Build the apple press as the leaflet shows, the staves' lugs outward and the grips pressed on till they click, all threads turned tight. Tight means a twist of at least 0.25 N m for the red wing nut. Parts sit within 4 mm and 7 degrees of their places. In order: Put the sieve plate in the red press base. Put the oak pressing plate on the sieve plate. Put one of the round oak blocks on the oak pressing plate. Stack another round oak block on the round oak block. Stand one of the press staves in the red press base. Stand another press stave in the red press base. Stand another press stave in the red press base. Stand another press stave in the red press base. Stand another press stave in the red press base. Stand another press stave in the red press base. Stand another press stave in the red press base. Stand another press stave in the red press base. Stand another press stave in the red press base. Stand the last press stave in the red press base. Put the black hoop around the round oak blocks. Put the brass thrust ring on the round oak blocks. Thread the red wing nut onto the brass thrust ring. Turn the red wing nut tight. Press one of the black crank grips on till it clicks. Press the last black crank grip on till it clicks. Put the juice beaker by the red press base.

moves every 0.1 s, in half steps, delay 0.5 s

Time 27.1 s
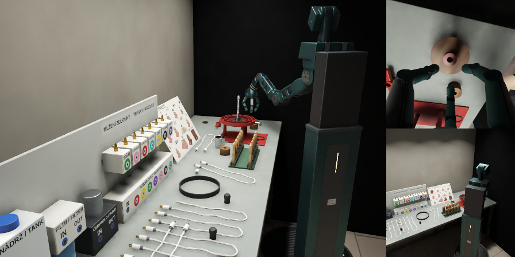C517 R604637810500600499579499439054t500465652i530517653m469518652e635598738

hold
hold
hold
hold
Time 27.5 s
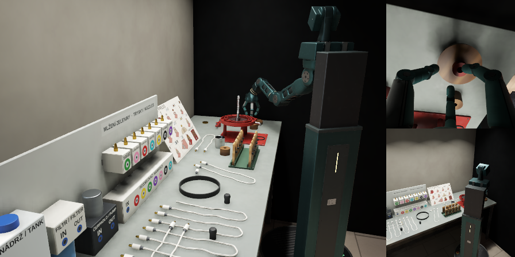C517 R604642811500600500579500439054t500465652i530517653m469518652e636599738

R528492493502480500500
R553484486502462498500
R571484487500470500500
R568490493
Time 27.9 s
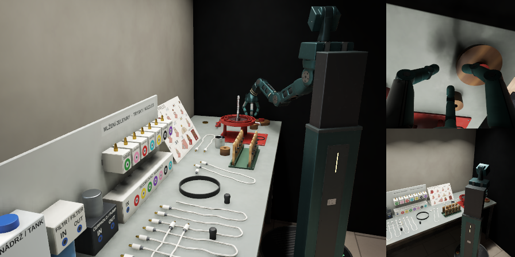C517 R604642811500600500579500439054t500465652i530517653m469518652e636599738

R546502496496500502500
R516512499
R500516500
R496512500
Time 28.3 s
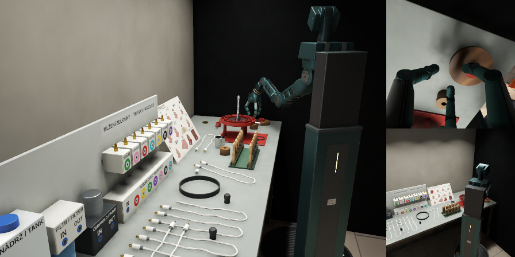C517 R613640809501600502588500453054t500465652i530517653m469518652e641601738

hold
hold
R502500500
hold
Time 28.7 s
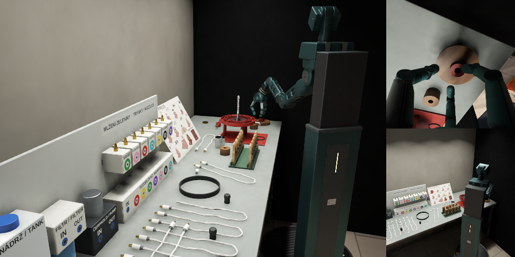C517 R618641808500600500588500453054t500465652i530517653m469518652e645603738

R502500500
R514504497
R528508495
R530518493
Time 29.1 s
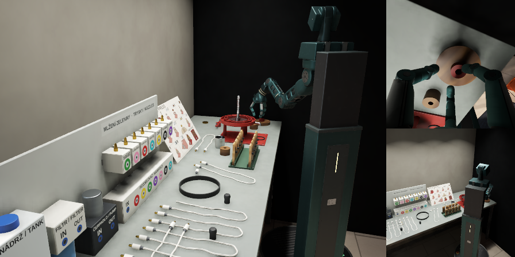C517 R618642808500600500588500453054t500465652i530517653m469518652e645603738

R520524495
R508526498
R502522500
R500516502
R500512500502500500500t500502500i497498500m502499500
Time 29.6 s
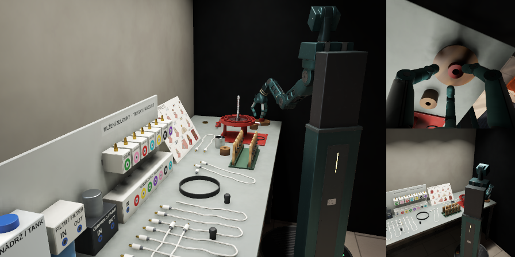C517 R622643808500600500588500453054t500465652i530517653m469518652e647605736

R500508500i497498499m503498499
R500506500t500507498i490494497m509495497
R500504500t500501500i499500500m501500500
Rt500506498i493496498m507496498
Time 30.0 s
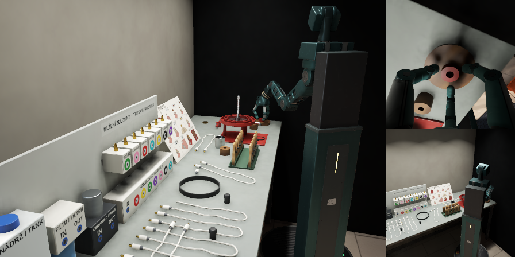C517 R624648807500600500588500453054t500465652i530517653m469518652e648606735

Rt500499501i503502502m498501502
Rt500503499i496497499m504497499
Rt500499502i501500502m499501502
Rt500503501i497498501m503499501
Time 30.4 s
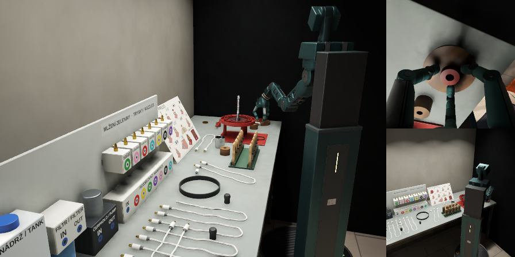C517 R624650807500600501588500453043t500469651i525514651m474515651e648607735

Ri497499501m502499501
Rt500505500i496498500m504498500
Rt500500499i498499500m504497500
Rt500504498i495497498m505497498
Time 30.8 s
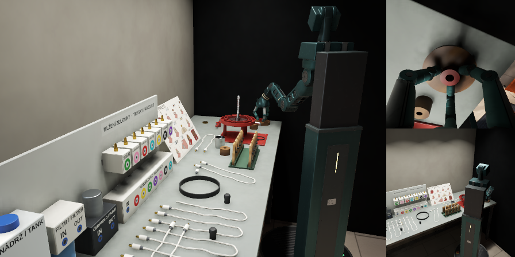C517 R624650807500600501588500453040t500471652i523513652m476514652e648607735

Rt500510496i487492494m512493494
Rt500517494i480488489m519489490
Rt500517494i479488489m520489490
hold
Rm519489490
hold
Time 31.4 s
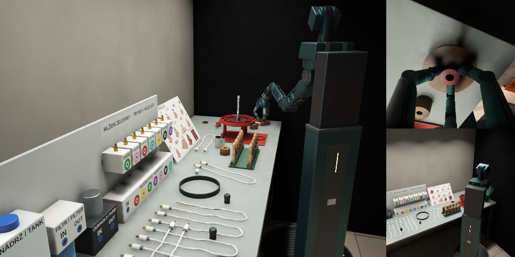C517 R624650807500600501588500453035t500473652i521512653m478512652e648607735

hold
R500494500
R500486500
R500474500
R498464498500502500500
R485438483496514502500
R470418461494524506500
R453416436494522508500
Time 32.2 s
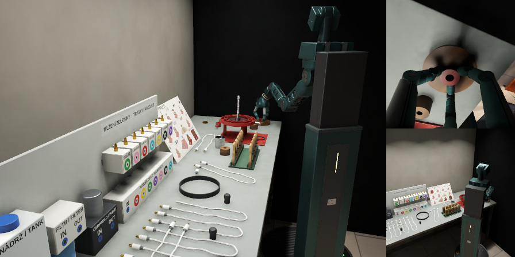C517 R624649807500600500588500453033t500474652i520512652m479512652e648607735

R440430417494512506500
R429454399498496502500
R425476389502482498500
R425498383502470494500
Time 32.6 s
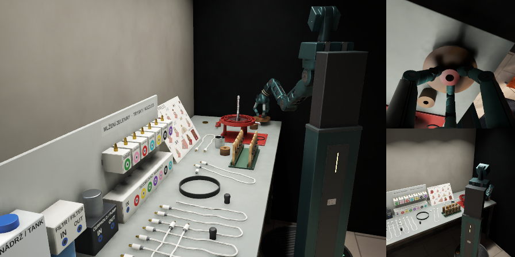C517 R621638804498600499584501446033t500474652i520512652m479512652e646607735

R427508385504466494500
R435518395502466496500
R448522414502472496500
R470516449500482498500
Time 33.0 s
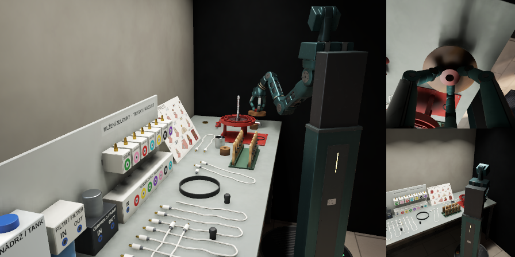C517 R607628785496600498584503446033t500474652i520512652m479512652e639613728

R489506480
hold
hold
hold
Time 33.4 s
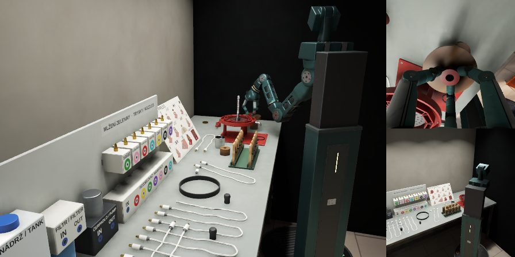C517 R593631762500600501594500467033t500474652i520512652m479512652e632621717

R500492500
R500482500e498484502
R500470500e500470500
R500462500e500460498
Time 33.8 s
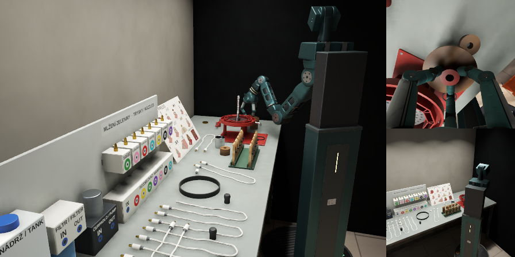C517 R593632761500600500595500468033t500474652i520512652m479512652e631622715

R500454498e498456500
R500442498e496450506
R500442498e496450506
R500450498e498452504
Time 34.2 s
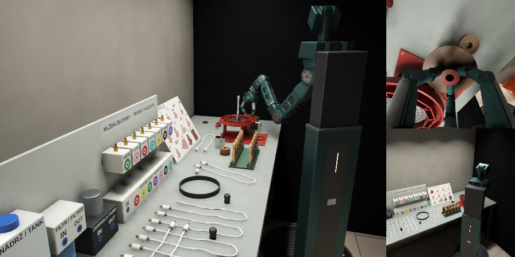C517 R593628761500600500595500468033t500474652i520512652m479512652e631619716

R500456500e500456500
R500456500e500454500
R502454500e500454500
R502452500e498454500
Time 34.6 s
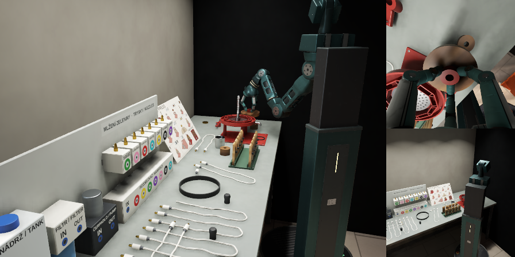C517 R593618761500600500595500468033t500474652i520512652m479512652e631609716

R502456500t500516493i481488490e500456500
R500456498e498456500
R500454498e498456500
R500454500e498456500
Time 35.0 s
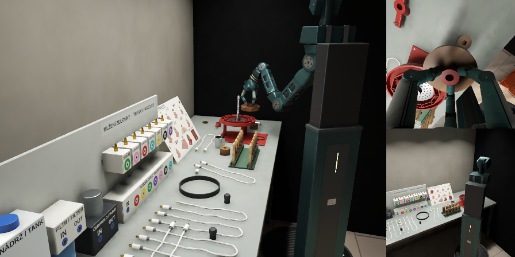C517 R593609761500600500595500468033t500474652i520512652m479512652e631600716

R500456500e500456500
R500456500e498456500
R500454500e498456500
R500456500e498456500
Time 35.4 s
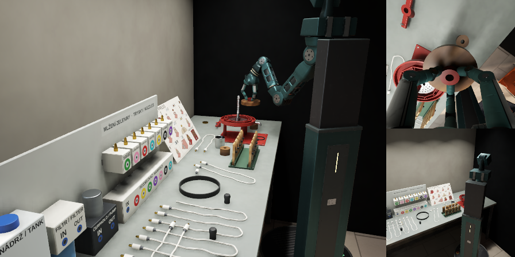C517 R593599761500600500595500468033t500474652i520512652m479512652e631591716

R502456498e500456500
R502454498e500456500
R500456500e500456500
R500464500e500458496
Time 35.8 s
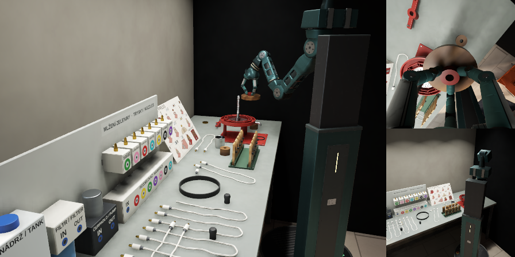C517 R593591761500600500595500468033t500474652i520512652m479512652e631582716

R500474500e502468494
R500486498e502482496
hold
R500496500i482488490m519488490
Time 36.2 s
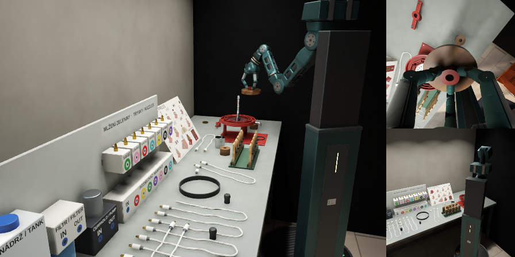C517 R593582761500600500595500468033t500474652i520512652m479512652e631573716

hold
hold
R498496496
R481494473
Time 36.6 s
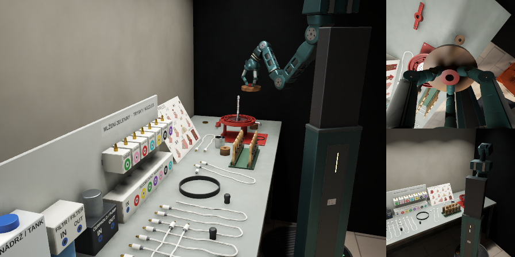C517 R593579761500600500595500469033t500474652i520512652m479512652e631569715

R461492446500498500500i482488490m519488490
R442490421500496500500i482488491m519488490
R432490407500494500500i482488491m519488490
R427492401500494500500i482488491m519488490
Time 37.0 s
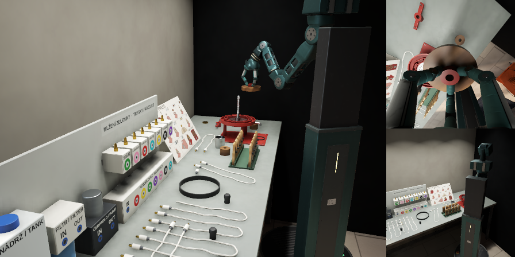C517 R593579761500600500595500468033t500474652i520512652m479512652e631569715

R430494405500492500500i482488490m519488490
R442498419500492500500i481488490m519488490
R455500436500492500500i482488490m519488490
R472500461i482488490m519488490
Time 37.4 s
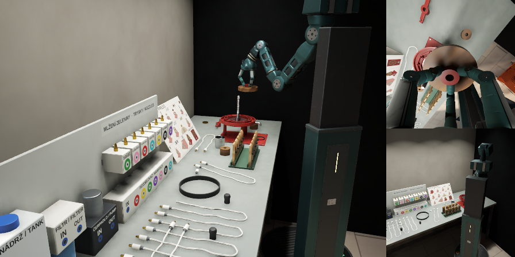C517 R582578747500600500596500471033t500474652i520512652m479512652e625571708

R487498483i482488490m519488490
R498498496i482488490m519488490
Ri482488490m519488490
Ri482488490m519488490
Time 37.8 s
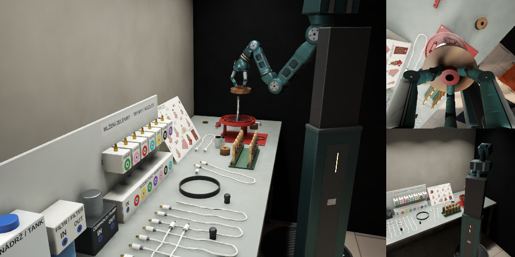C517 R570578730500600501597500476033t500474652i520512652m479512652e618572699

Ri482488490m519488490
Ri482488490m519488490
R502508500496500502500i482488490m519488490
R502518502494500504500i482488490m519488490
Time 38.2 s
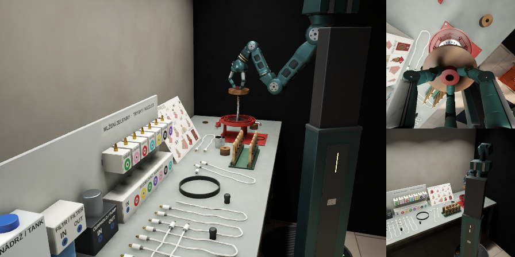C517 R568578728500600500597500477033t500474652i520512652m479512652e617572698

R504520502i482488490m519488490
R502516502498498502500i482488490m519488490
R502514500i482488490m519488490
R500514500i482487490m519488490
R500516498i482487490m519488490
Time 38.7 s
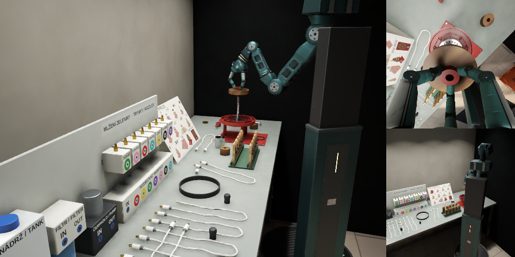C517 R568580728499600498597501476033t500474652i520512652m479512652e619573698

R500518498i482487490m519488490
R500522500i482487490m519488490
R500528500i482487490m519488490
R502544500i482487490m519488490
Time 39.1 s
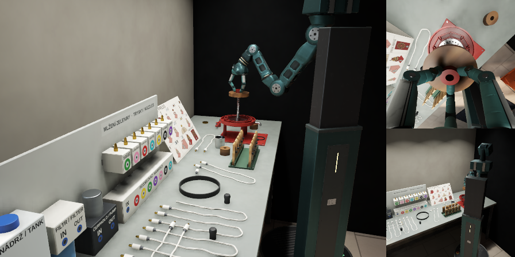C517 R568584728498600497597502477033t500474652i520512652m479512652e621575697

R502556500i482487490m519488490
R502566500t500517493i482487490m519488490
R500566500i482487490m519488490
R500562500i482487490m519488490
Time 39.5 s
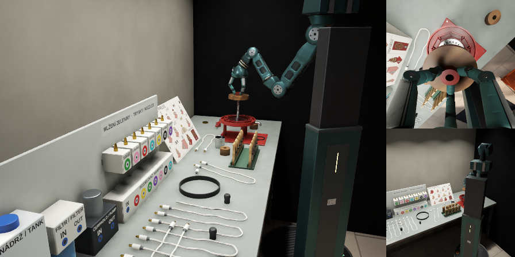C517 R568588728498600497597502477033t500474652i520512652m479512652e623576695

R500554500i482487490m519488490
R502542500i482487490m519488490
R502532498i482487490m519488490
R500522498i482487490m519488490
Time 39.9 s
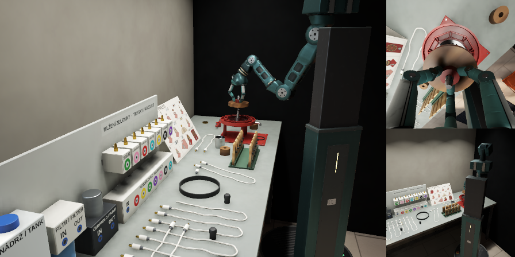C517 R568601728498600497597501477033t500474652i520512652m479512652e629580690

R500514500i482487490m518488490
R500510500i482487490m518488490
R500508500t500513495i486490493m514491493
Rt500504498i495497498m505497498
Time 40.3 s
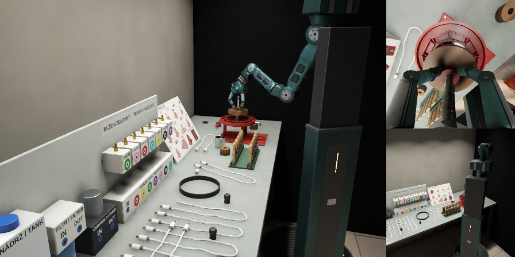C517 R568611728498600497597501477033t500474652i520512652m479512652e632582687

Rt500499500i501500500m499500500
Rt500499500
Rt500499500i501501500m499501500
Rt500498500i502501500m498501500
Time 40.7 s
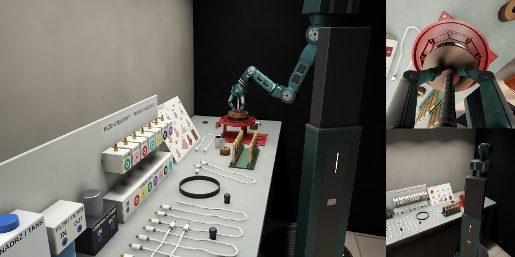C517 R568614728498600497597502477033t500474652i520512652m479512652e633583687

Rt500494500i507504500m494503500
Rt500495500
Rt500497500
Rm498501500
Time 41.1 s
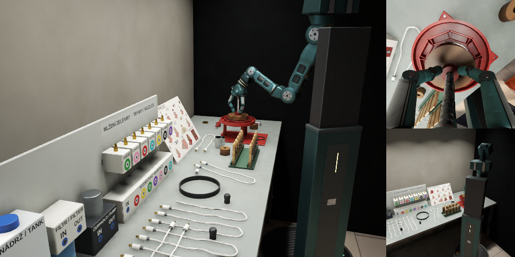C517 R568614728498600497597502477036t500472652i522512652m478513652e633583687

hold
hold
R500490500
R500478500
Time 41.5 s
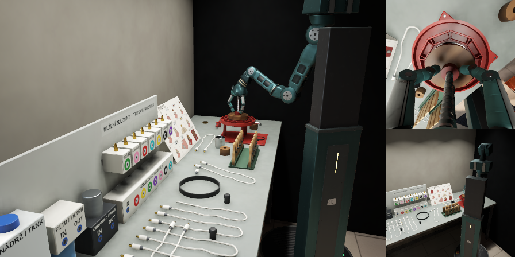C517 R568614728498600497597502477049t500467653i528516652m472516652e633583687

R500464500
R500454500
R500434500
R500416500
R500406502
R498408498500498498500t500497500i503502500m497502500
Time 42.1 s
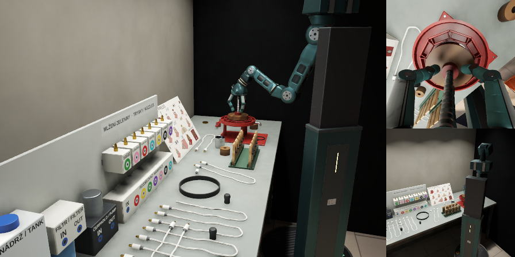C517 R568611728498600497597502477050t500467653i528516652m472516652e632582687

R491426476502478498500t500492500i507504500m492504500
R480448451506454498500t500490500i509505500m491505500
R469482427506434496500t500493500
R462510412506424496500
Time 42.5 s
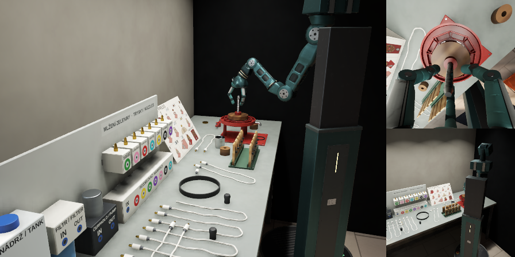C517 R568594728497600498597502477050t500467653i528516652m472516652e626579692

R459540400504418496500
R457560396500416498500
R457574398498418498500
R459582400498422498500
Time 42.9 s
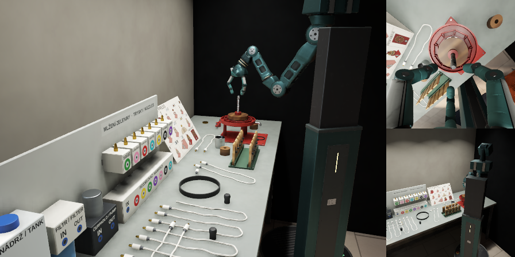C517 R566583722499600500600501498066t500458653i535520653m465520652e619574694

R461590402500426500500
R462594404498430500500
R462598408498438500500
R464598412498444500500
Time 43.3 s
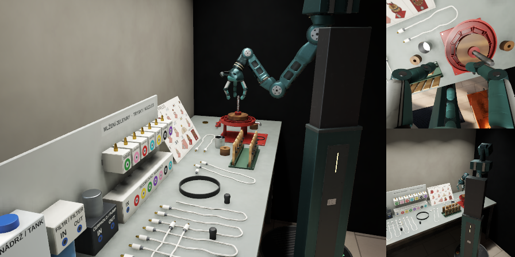C517 R557592701501600503584498554070t500457653i538522653m463522652e617576686

R468600415496454502500
R470598419496464502500
R477590431496478502500
R481578445496488502500
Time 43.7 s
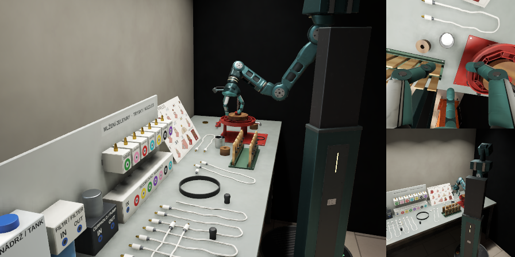C517 R549610681501600503546497589070t500457653i538522653m463522652e615577678

R491556468498494502500
R497532488
R500516500
R500510502
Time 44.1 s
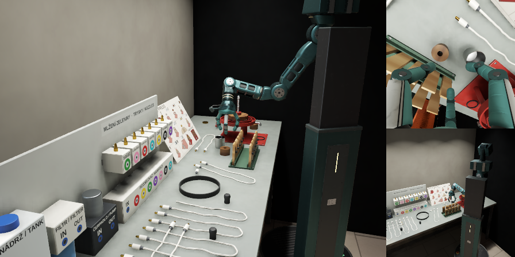C517 R542633662501600501516499599070t500457653i538522653m463522652e610575672

hold
hold
hold
hold
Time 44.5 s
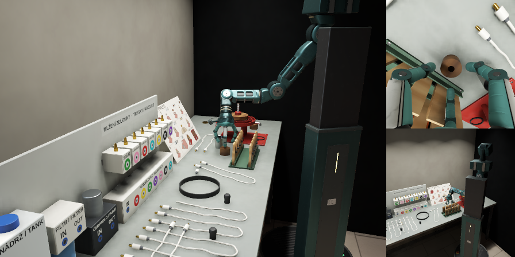C517 R541641658500600500513500599070t500457653i538522653m463522652e609573671

R500518502
R500534504500502498500
R500536502
R498526500
R498518500
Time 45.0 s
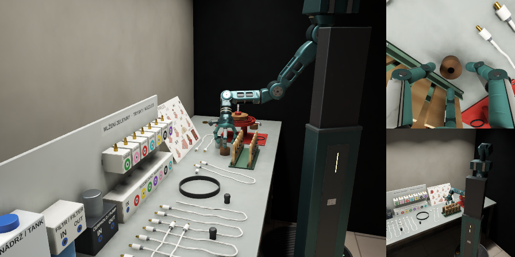C517 R541642658500600500513500599070t500457653i538522653m463522652e608573671

R500514500t500503500i498499500m502499500
R502510500i497498500m503498500
R500506500t500508498i490494498m510494498
Rt500501500i499499500m501500500
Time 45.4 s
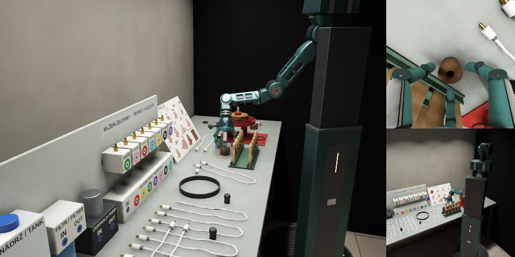C517 R541648658501600500514500599070t500457653i538522653m463522652e606572671

Rt500507498i492495498m508496498
R500500500t500498501i503501501m497502501
Rm498501501
Rt500499501i500500501m499500501
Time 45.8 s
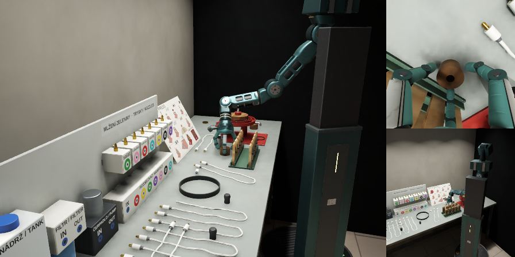C517 R541651658501600500514500599066t500459653i536521653m464521652e605571671

Rt500507499i491495498m509495498
Rt500514496i482490494m517490494
Rt500503500i498499500m502499500
Rt500504499i495497499m504498499
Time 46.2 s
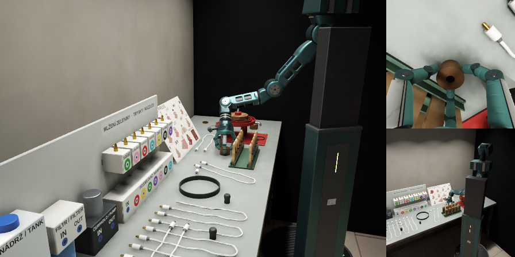C517 R541651658501600500514500599059t500462652i532519652m467519652e605571671

Rt500510497i488493496m512493496
Rt500516495i479488492m520488492
Rt500516495
hold
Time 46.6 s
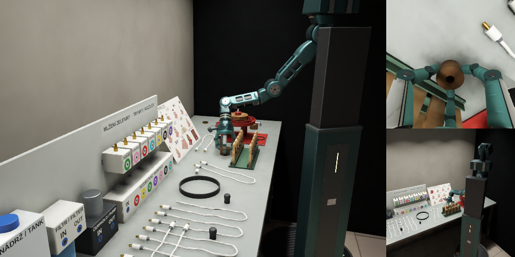C517 R541651658501600500514500599052t500465652i529517652m470517652e605571671

Ri481489492
hold
hold
R500494500
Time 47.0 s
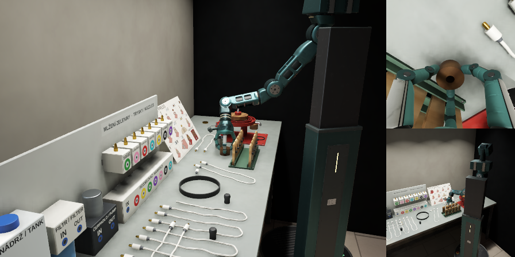C517 R541651658501600500514500599050t500466652i528516652m472516651e605571671

R500486500
R502476500
R502468504498498500500
R509444514498492500500
R517420529498488502500
R526402547498492500500
R531396561498504496500
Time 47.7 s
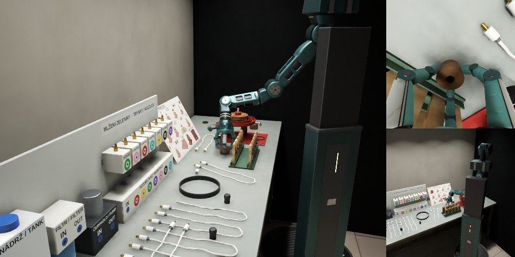C517 R541648658500600500514500599050t500466652i528516652m472516651e606572671

R533392575500526494500
R534394585502546494500
R534398591504566494500
R532400595504580494500
